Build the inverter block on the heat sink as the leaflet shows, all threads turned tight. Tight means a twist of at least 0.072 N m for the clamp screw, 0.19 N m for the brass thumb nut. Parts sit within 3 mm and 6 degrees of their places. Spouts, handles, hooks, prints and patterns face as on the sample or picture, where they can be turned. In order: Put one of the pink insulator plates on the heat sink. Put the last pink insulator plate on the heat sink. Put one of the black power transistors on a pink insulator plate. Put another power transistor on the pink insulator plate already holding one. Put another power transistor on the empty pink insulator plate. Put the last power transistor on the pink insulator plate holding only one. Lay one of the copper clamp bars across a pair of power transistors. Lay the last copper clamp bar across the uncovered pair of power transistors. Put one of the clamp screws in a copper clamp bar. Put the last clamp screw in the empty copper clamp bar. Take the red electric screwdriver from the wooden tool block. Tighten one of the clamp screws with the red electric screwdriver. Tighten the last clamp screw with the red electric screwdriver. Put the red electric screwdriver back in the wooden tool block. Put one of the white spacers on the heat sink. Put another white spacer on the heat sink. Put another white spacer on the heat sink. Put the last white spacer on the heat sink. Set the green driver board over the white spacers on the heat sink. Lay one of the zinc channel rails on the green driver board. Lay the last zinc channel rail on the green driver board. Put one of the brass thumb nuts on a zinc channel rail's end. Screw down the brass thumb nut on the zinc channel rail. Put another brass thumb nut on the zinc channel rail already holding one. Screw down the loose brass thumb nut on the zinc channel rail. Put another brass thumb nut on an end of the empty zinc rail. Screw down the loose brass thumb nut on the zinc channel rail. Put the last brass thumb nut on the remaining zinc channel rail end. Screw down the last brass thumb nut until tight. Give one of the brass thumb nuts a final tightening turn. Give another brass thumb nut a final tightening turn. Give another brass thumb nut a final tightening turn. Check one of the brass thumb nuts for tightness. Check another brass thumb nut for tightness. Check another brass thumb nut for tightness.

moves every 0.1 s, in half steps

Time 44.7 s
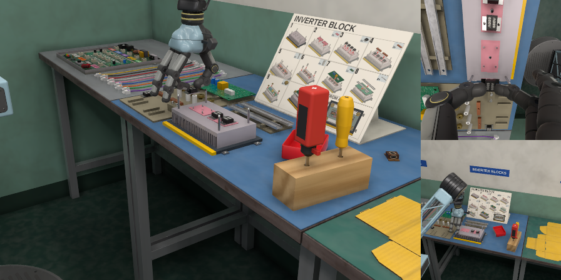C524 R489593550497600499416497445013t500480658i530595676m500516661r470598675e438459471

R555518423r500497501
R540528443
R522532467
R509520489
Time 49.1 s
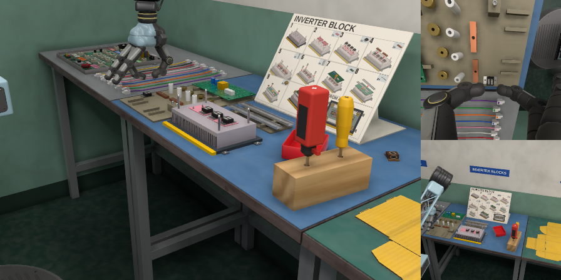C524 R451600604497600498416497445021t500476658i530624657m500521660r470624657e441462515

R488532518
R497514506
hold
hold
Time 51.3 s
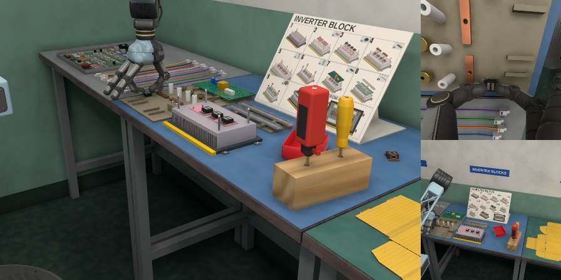C524 R448613608498600498416497445013t500480658i530623658m500517660r470624658e444468522

Ri500492506m500493496r500493506
Rt500505497i500492506m500492496r500492506
R500492500i500492506r500492506
R500470500i500492505r500492506
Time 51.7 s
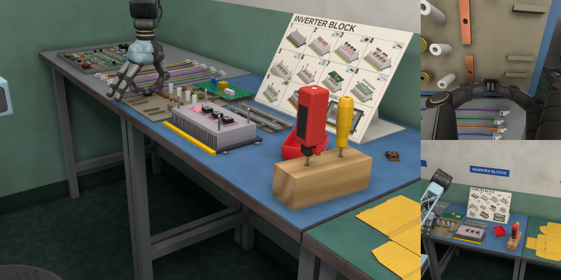C524 R448613608498600498416497445013t500480658i530613666m500517660r470614666e444468522

R502446496i500492505r500492505
R512424482i500492505r500492505
R524416465i500492505
R540434443i500492504r500494503
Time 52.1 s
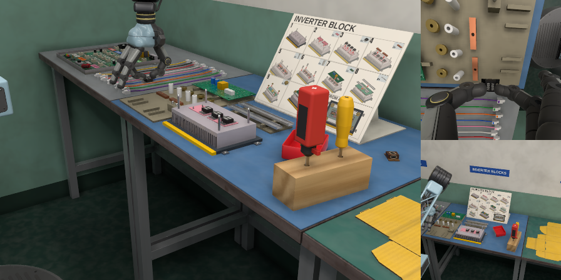C524 R450598604498600498416497445013t500480658i530604672m500517660r470605672e439459513

R553462423i500492504e495482422
R562484414i500494503r500495502
R566496410i500496502r500495502
R564500410r500495502
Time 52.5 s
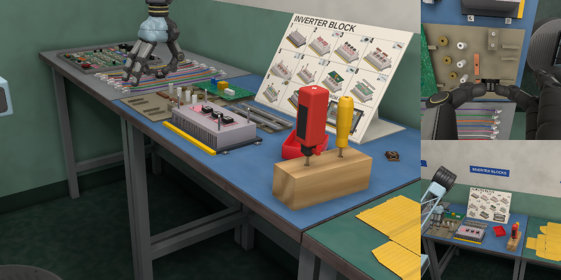C524 R463593587498600499416497445013t500480658i530596676m500517660r470598675e438456497

R564500410
R564500410
R562500410
R562500410
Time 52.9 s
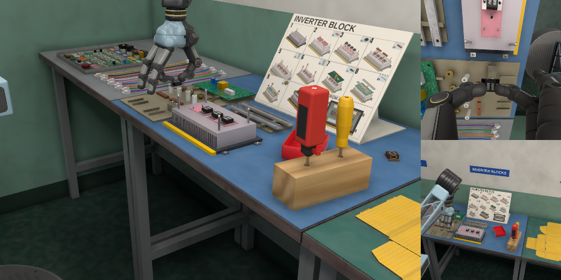C524 R477593567497600498416497445013t500480658i530595676m500517660r470595676e438456483

R562500410e501512437
R558506414e505516441
R552516425e506518453
R533528454e511518476
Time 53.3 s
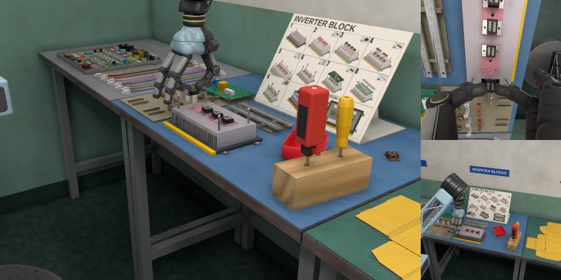C524 R489594549497600498416497445013t500480658i530595676m500517660r470595676e439459471

R516534480500500500500e513518494
R503524496
R500508500
hold
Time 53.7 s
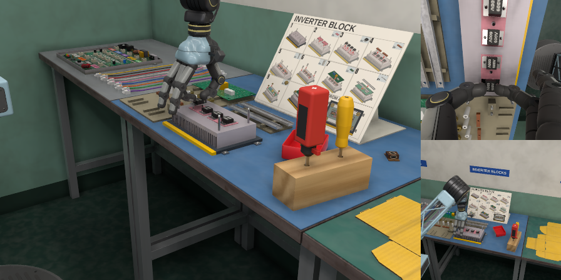C524 R491599547497600499416497445013t500480658i530595676m500517660r470595676e441462470

hold
R498502500502502502500
R498502500506502501500
R500506498
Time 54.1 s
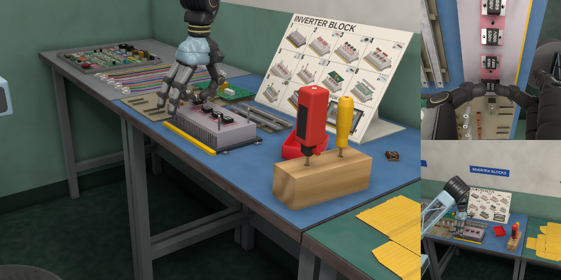C524 R491600547497600500416497446013t500480658i530595676m500517660r470595676e441463469

R500508498
R500510502
R500510502
R500506500500500502500
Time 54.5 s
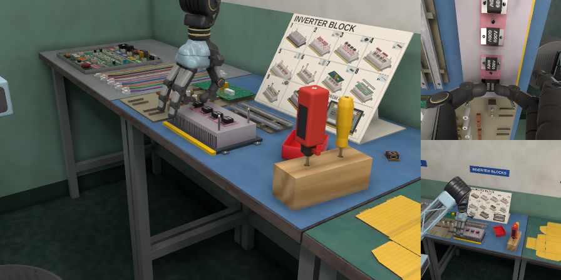C524 R491602547497600501416498446013t500480658i530595676m500517660r470595676e442464468

hold
hold
hold
Rt500504498m500494497
Rt500501499m500498499
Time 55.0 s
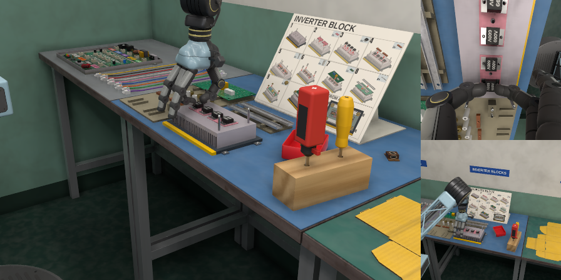C524 R491602546496600501416497446013t500480658i530595676m500517660r470595676e442464468

Rt500499500m500501500
hold
Rt500498500m500502500
Rt500496500i500512494m500504500r500512494
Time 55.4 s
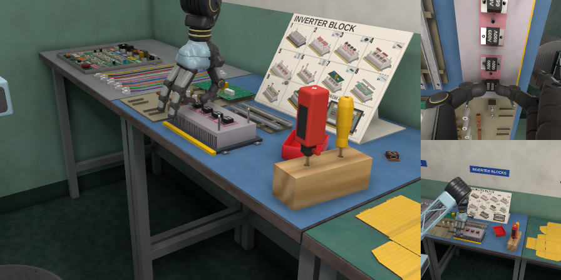C524 R491602546496600501416497446016t500479658i530595676m500518660r470596676e442464468

Rt500497500i500517491m500504500r500520489
Ri500519488r500520488
Ri500516489r500516489
Ri500513490r500510492
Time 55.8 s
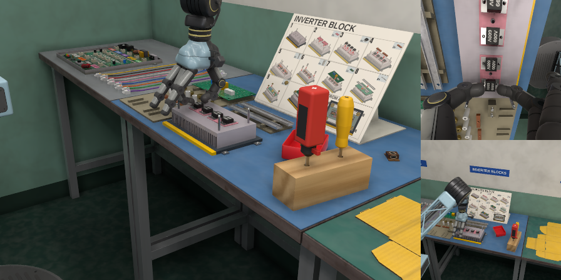C524 R491602546496600501416497446021t500476658i530618663m500521660r470619662e442464468

R498496500r500507494
R497476504500506500500i500505496
R495454511500516500500
R487458528502540498500
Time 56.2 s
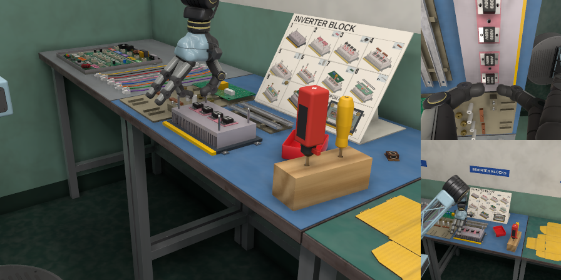C524 R490596548496600502411498454022t500476658i530625657m500521660r470624658e439461469

R479476543502562500500r500501499
R476492549502574500500
R476498549500576500500
R474500549502576502500
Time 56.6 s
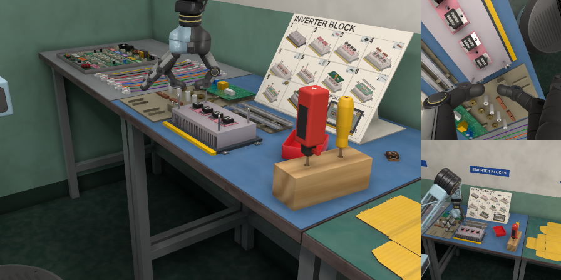C524 R485594559498600505400498507022t500476658i530625657m500521660r470625657e434453480

R474500551502576502500
R476500549502576500500
R476498551502576500500
R474498551502576500500
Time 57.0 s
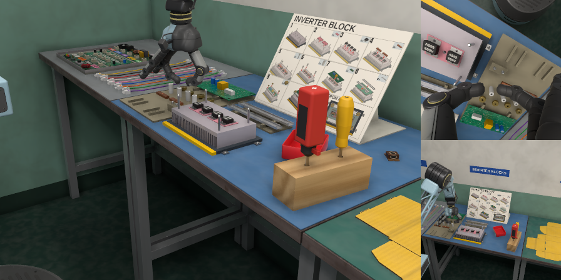C524 R480594570501600507420497560022t500476658i530625657m500521660r470625657e429447495

R474500549502576502500e475482561
R474500549502574502500e475484559
R476500549502574502500e473486562
R476498551502576502500e469486564
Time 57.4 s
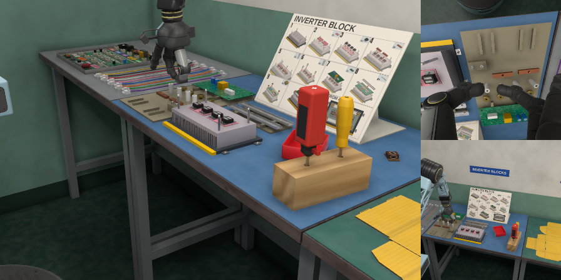C524 R474594581504600507465495593022t500476658i530625657m500521660r470625657e423444508

R474498551502576502500e469488564
R474500551502576502500
R476500551504576502500
R476500551504576502500
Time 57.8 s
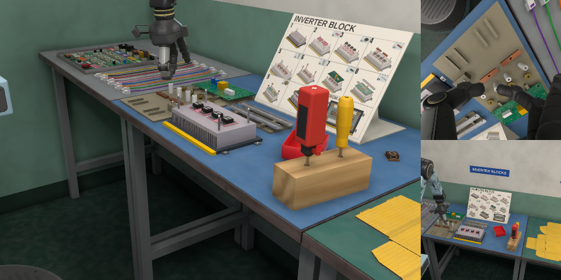C524 R469594592506600507521492597022t500476658i530625657m500521660r470625657e416442522

R474500549502576502500
R474504549502576502500
R476510551502574502500
R479528547502568502500
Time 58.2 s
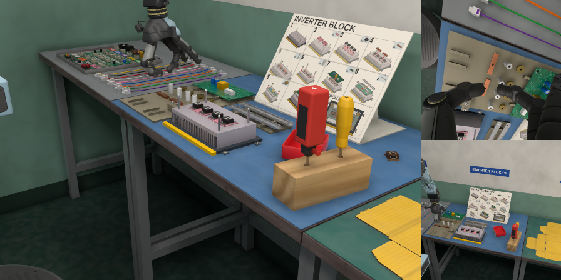C524 R464596602508600505570491571022t500476658i530625657m500521660r470625657e409442536

R480548539502556502500
R488554522502534500500
R497546506
R500526500
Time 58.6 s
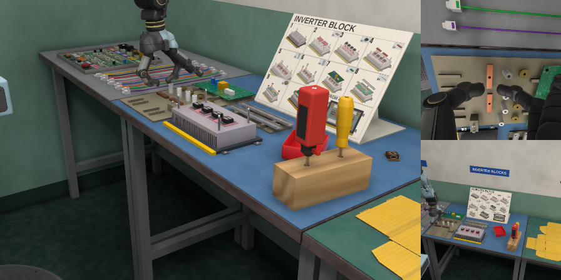C524 R461606606508600504584491554022t500476658i530625657m500521660r470625657e409447547

hold
hold
hold
R502516498t500502500m500498500
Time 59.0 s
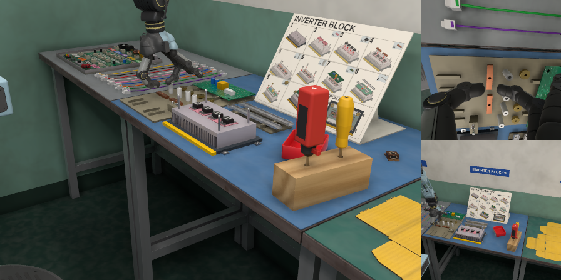C524 R461607606508600504583491555022t500476658i530625657m500521660r470625657e410448547

R502532498t500501500m500499500
R502534498t500502499i500499501m500496498r500498502
R500524498t500501500i500500499m500499500r500500501
R500516500502500500500t500499500
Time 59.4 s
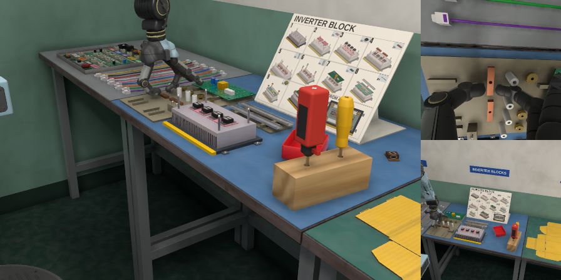C524 R462613606508600504583491555018t500477658i530623659m500519659r470624657e412451550

R500514500t500502499i500499500m500498499r500499500
Rt500501500i500503497m500499500r500501499
Rr500502498
R500500500t500502499i500504496m500497499r500502498
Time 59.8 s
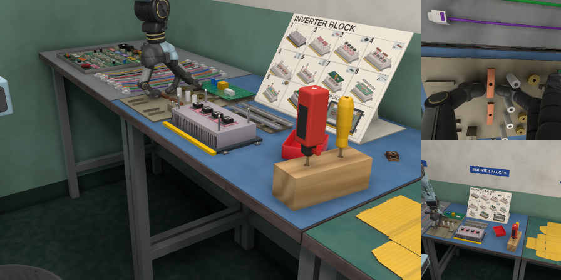C524 R462614606508600505583490555016t500478657i530620661m500518660r470621660e413452550

Rt500502501i500505495m500499501r500503497
Rt500501500i500504496m500498500r500503497
Rt500502501i500506495m500499501r500504496
Rt500505500m500495500
hold
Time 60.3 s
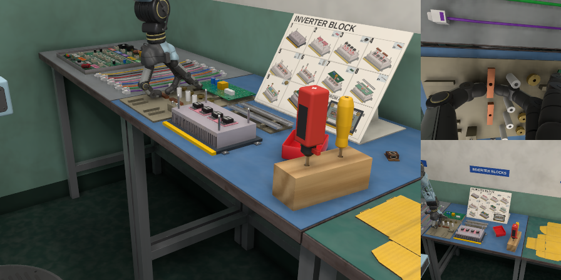C524 R462614606508600505583490555011t500481658i530622659m500515660r470620661e413452550

Rt500505500m500495500
Rt500500499m500499499
Rt500501498i500499501m500496497r500503497
Ri500496504m500495497r500500499
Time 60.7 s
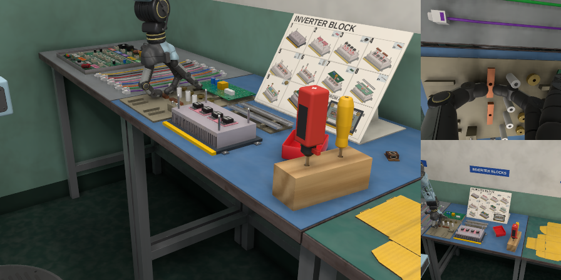C524 R462614606508600505583490555007t500483657i530624658m500513660r470619662e413452550

Rt500503499i500494505r500499501
R500498500t500503499i500493506m500495498r500499501
R500494500t500504499i500493506m500494498r500498501
R500486498t500504498i500492506m500493497r500496503
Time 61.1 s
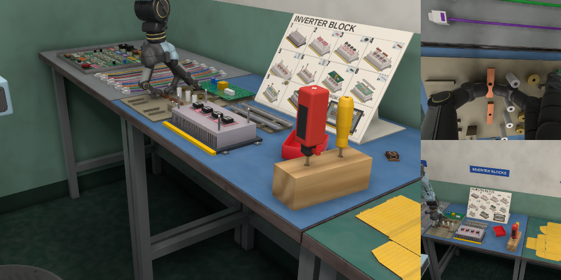C524 R462614606508600505583490555007t500483658i530617664m500513660r470616665e413452550

R502476496t500505497m500492496r500495504
R508464485i500495504r500492505
R517452470i500494504r500495503
R526440451
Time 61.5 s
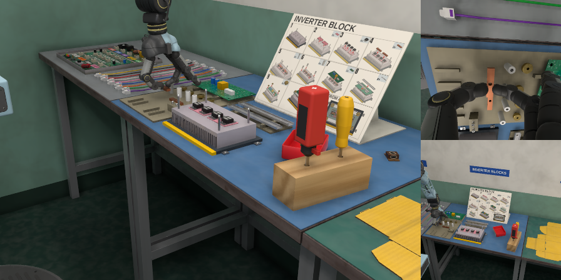C524 R464605601509600505583490555006t500483658i530608670m500513660r470604673e411447545

R533432438
R541442425i500497502r500505497
R546460414
R551482405
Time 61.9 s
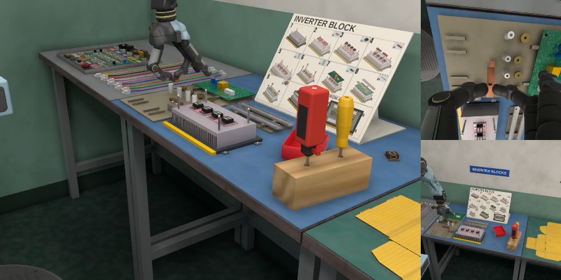C524 R473594585509600505583490555006t500483658i530605672m500513660r470606671e409440531

R553492403e523496439
R553498403e525500443
R553500403
R551500403
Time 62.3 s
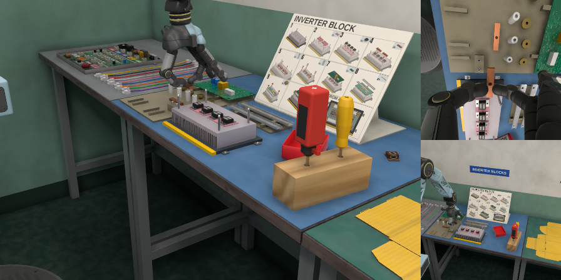C524 R485594564508600505583490555006t500483658i530604672m500513660r470608671e414439519

R551500401498502502500
R553500401
R553500403500500500500
R551500403
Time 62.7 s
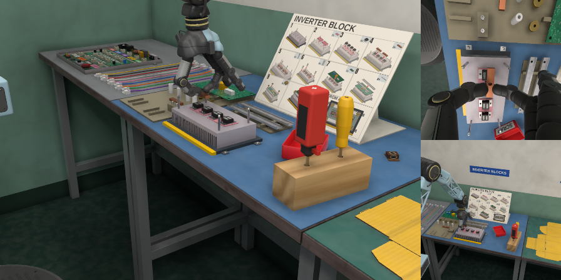C524 R496594543507600505583491554006t500483658i530604672m500513660r470608670e419441508

R551500403
R550502409
R545508418
R531518440
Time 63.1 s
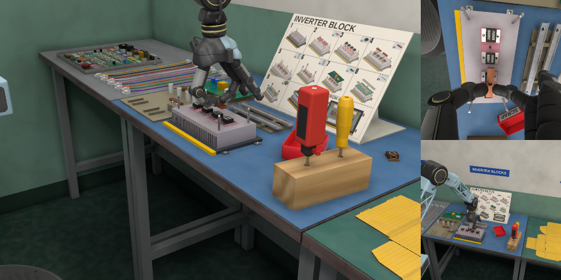C524 R506595524508600505583491554006t500483658i530604672m500513660r470608670e424443498

R518524464
R509516487
hold
R500500500
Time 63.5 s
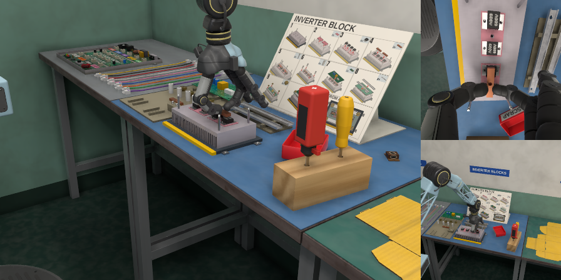C524 R508598521508600505583491554006t500483658i530604672m500513660r470608670e427445496

hold
hold
R502500500496500502500
R504502500493498505500
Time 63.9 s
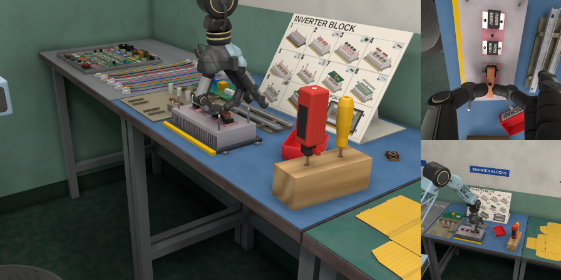C524 R508599521507600504584492554006t500483658i530604672m500513660r470608670e427446496

R504506502
R500508502
hold
R500502500
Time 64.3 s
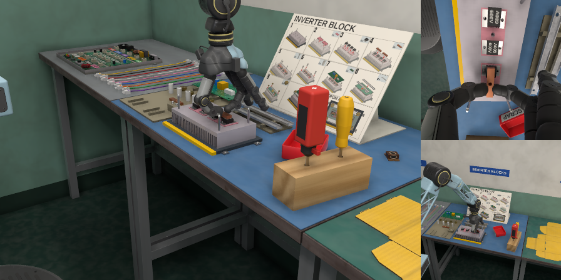C524 R509600521506600501583495555006t500483658i530604672m500513660r470608670e428447498

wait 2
Rt500504498i500501499m500494497
Rt500501499i500501500m500498499
Rt500499500m500501500
hold
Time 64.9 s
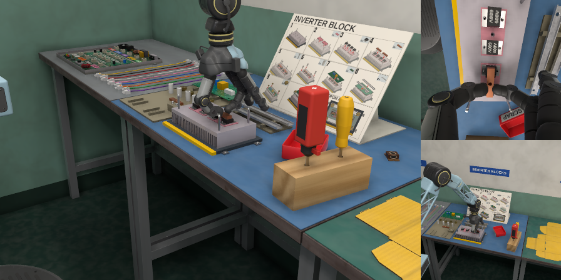C524 R509600521506600501583495555007t500483658i530605672m500513660r470608670e429447498

Rt500498500i500499501m500502500
Rt500497500i500507495m500504500r500507495
Rt500498500i500513490m500504500
Rr500506495
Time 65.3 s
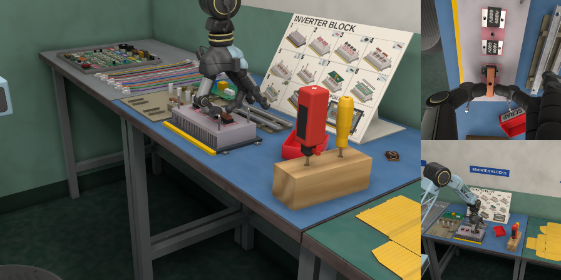C524 R509600521506600501583495555012t500480658i530611668m500516660r470612667e429447498

R498498500i500512491r500506495
R495482509i500508493
R488466522i500506495r500507494
R475468547r500506496
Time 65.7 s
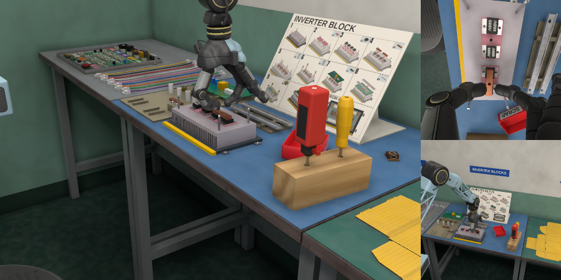C524 R507595524506600501583494555014t500480658i530624658m500517660r470613666e426445499

R462482573502500498500r500506495
R453494592
R449496597502500498500r500508493
R449500597504500498500
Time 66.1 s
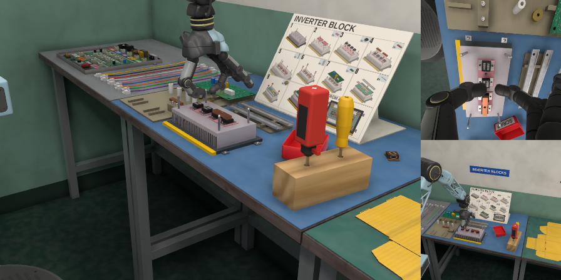C524 R498594541507600502583493555014t500480658i530625657m500517660r470620661e420441507

R449500597e480492539
R449500597502500498500e481494541
R449500599504500498500e477496545
R449500599504500498500e477496547
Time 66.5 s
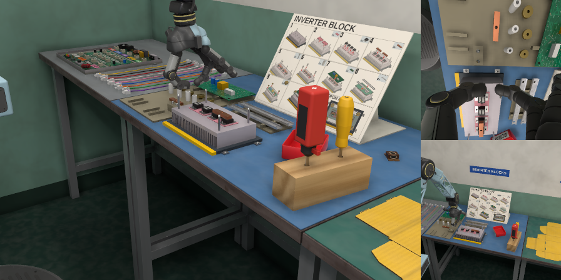C524 R486594564509599505583489555014t500480658i530625657m500517660r470624657e415440517

R451500596
R451506596502500498500
R451514594504500498500
R455534582504500498500
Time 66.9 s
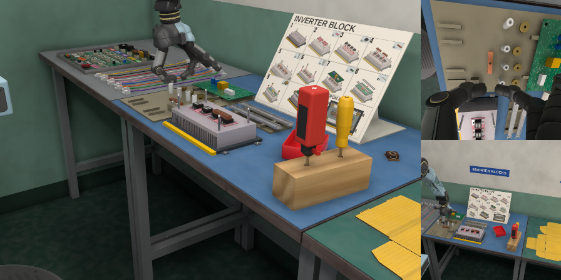C524 R475596585511599507583487554014t500480658i530625657m500517660r470624657e411440528

R466552567
R479554545502500498500
R487540526
R493520509
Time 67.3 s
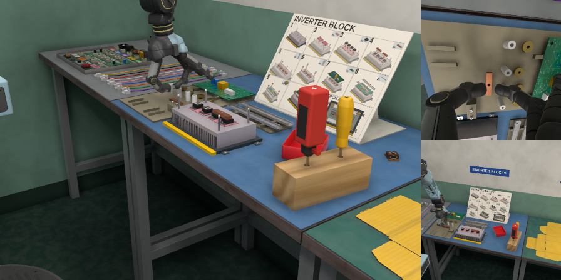C524 R471606593512599507583486554014t500480658i530625657m500517660r470624657e413445539

hold
hold
hold
hold
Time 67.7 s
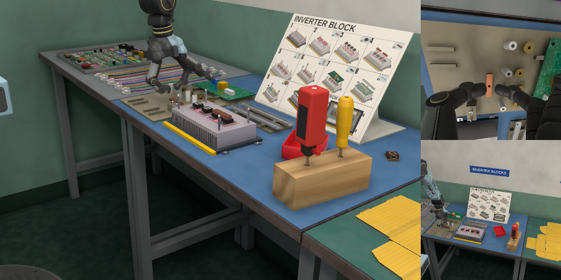C524 R471606594512599507583486554014t500480658i530625657m500517660r470624657e413446539

R505488495498500504500
R511480489497500506500
R512494486497500506500
R505516491497500504500
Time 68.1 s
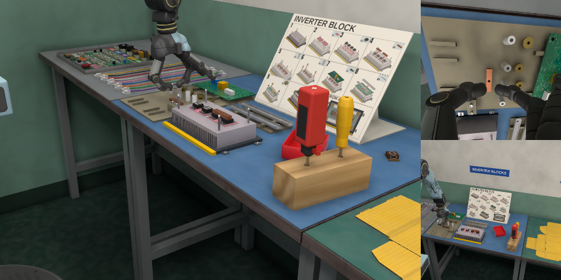C524 R472605591509599505583490554014t500480658i530625657m500517660r470624657e414446537

R504518498
hold
hold
R493512507503500496500
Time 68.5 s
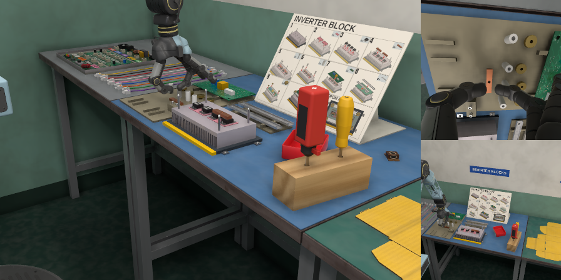C524 R473607591509600505583490554014t500480658i530625657m500517660r470624657e416447538

R490524513507500491500
R491528511
R497528504
R500524500
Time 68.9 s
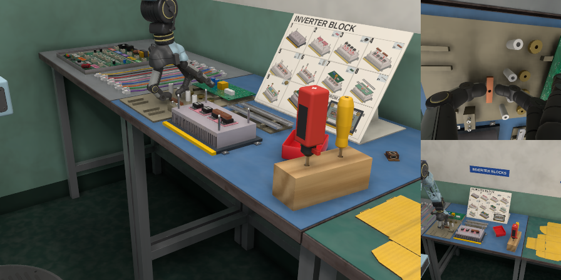C524 R471613593512599508583486554014t500480658i530625657m500517660r470624657e416449541

R500516500
R500508498
hold
R500500500
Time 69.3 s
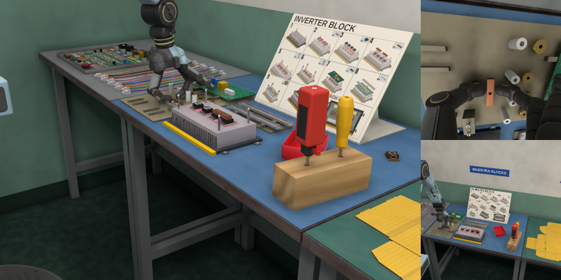C524 R471614593512599508583486554014t500480658i530625657m500517660r470624657e417450542

hold
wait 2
Rt500504500m500496500
Rt500505500m500495500
Rt500505500m500495500
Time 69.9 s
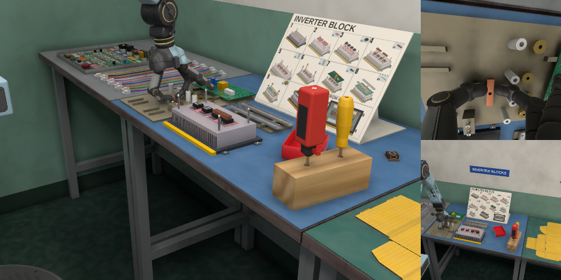C524 R471614593512599508583486554009t500482658i530625657m500515660r470624657e417450542

Rt500504500m500495500
Rt500500499i500499501m500497498r500499501
Rt500501498i500495504m500495497r500495505
Ri500493506r500493506
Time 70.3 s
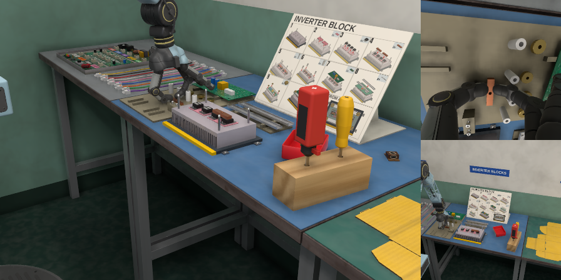C524 R471614593512599508583486554007t500483658i530623658m500513660r470623658e417450542

R500498500t500504498i500493506m500495498r500493506
R500490498i500492506r500495504
R500480498i500495504m500494497r500496503
R505466489t500504498i500495503r500496503
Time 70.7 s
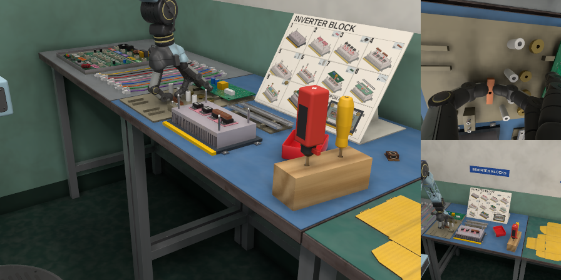C524 R471612593512599508583486554006t500483658i530614666m500513660r470616665e416449541

R511454475t500505498i500494504m500492496r500495503
R519438457t500505497i500494504r500494504
R523422441t500506497i500492505m500491495r500493504
R531426426i500493504r500492505
